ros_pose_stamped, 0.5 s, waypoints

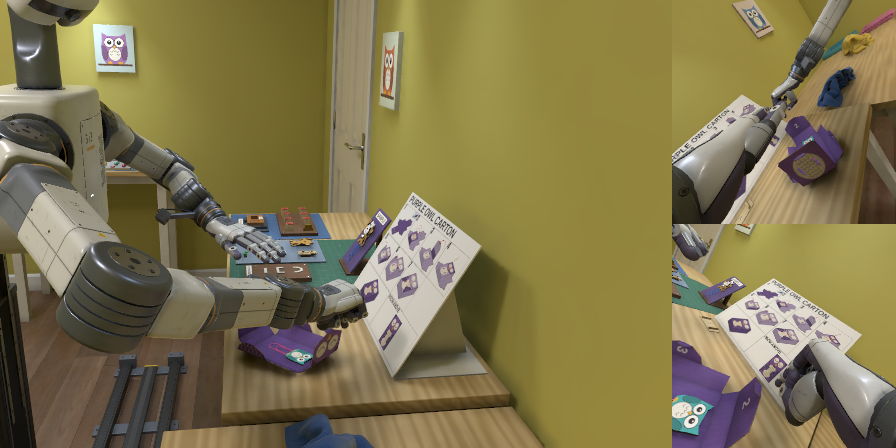R 585 -131 102, 38 36 -85, 69 51 52, 0, tips 21 44 80, 18 46 124, 6 44 74, -10 40 66, -23 39 59. L 398 44 136, 29 -31 -91, -62 66 -42, 27, tips 60 -102 75, 26 -140 101, 5 -147 108, -18 -143 100, -41 -118 91. Base. Camera 389 -1114 593, 17 94 -28, 99 -16 3
right_pose: {position: {x: 0.5848, y: -0.1312, z: 0.1023}, orientation: {x: 0.427, y: 0.863, z: 0.255, w: 0.094}}
right_gripper: {position: 0.0000}
right_thumb: {thumb_x: 0.0206, thumb_y: 0.0442, thumb_z: 0.0802}
right_index: {index_x: 0.0177, index_y: 0.0458, index_z: 0.1238}
right_middle: {middle_x: 0.0060, middle_y: 0.0438, middle_z: 0.0744}
right_ring: {ring_x: -0.0102, ring_y: 0.0399, ring_z: 0.0661}
right_little: {little_x: -0.0225, little_y: 0.0387, little_z: 0.0593}
left_pose: {position: {x: 0.3982, y: 0.0435, z: 0.1360}, orientation: {x: -0.358, y: 0.908, z: -0.201, w: 0.080}}
left_gripper: {position: 0.0266}
left_thumb: {thumb_x: 0.0600, thumb_y: -0.1019, thumb_z: 0.0746}
left_index: {index_x: 0.0260, index_y: -0.1397, index_z: 0.1006}
left_middle: {middle_x: 0.0046, middle_y: -0.1473, middle_z: 0.1082}
left_ring: {ring_x: -0.0176, ring_y: -0.1432, ring_z: 0.0996}
left_little: {little_x: -0.0411, little_y: -0.1176, little_z: 0.0905}
base: {forward: 0.0000, left: 0.0000, turn_left: 0.000}

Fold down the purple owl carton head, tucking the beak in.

right_pose: {position: {x: 0.5852, y: -0.1312, z: 0.1022}, orientation: {x: 0.427, y: 0.863, z: 0.256, w: 0.094}}
right_thumb: {thumb_x: 0.0206, thumb_y: 0.0447, thumb_z: 0.0803}
right_index: {index_x: 0.0169, index_y: 0.0479, index_z: 0.1241}
right_middle: {middle_x: 0.0062, middle_y: 0.0437, middle_z: 0.0751}
right_little: {little_x: -0.0225, little_y: 0.0387, little_z: 0.0592}
left_pose: {position: {x: 0.3984, y: 0.0435, z: 0.1358}, orientation: {x: -0.358, y: 0.908, z: -0.200, w: 0.080}}
left_gripper: {position: 0.0000}
left_thumb: {thumb_x: 0.0217, thumb_y: -0.0455, thumb_z: 0.0807}
left_index: {index_x: 0.0173, index_y: -0.0490, index_z: 0.1248}
left_middle: {middle_x: 0.0057, middle_y: -0.0434, middle_z: 0.0782}
left_ring: {ring_x: -0.0098, ring_y: -0.0406, ring_z: 0.0664}
left_little: {little_x: -0.0219, little_y: -0.0383, little_z: 0.0639}
base: {forward: 0.0000, left: 0.0007, turn_left: 0.000}
